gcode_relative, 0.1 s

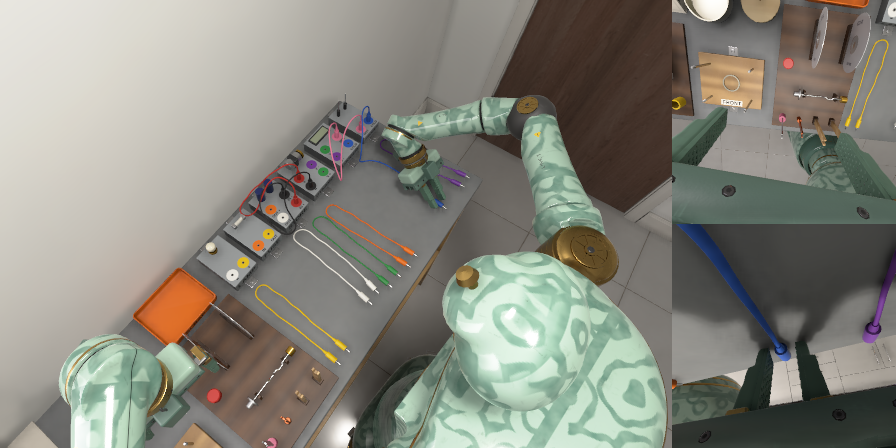R 390 -373 16, -71 2 -70, -2 -100 0, 24. L 416 329 314, 0 0 -100, 0 -100 0, 110. Base. Camera 215 220 974, 30 -34 -89, -74 -67 0

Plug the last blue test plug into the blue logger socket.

T1 G91 G1 X-0.1 Y-0.3 Z-0.5 A0.0 B0.1 C0.0 S0.4
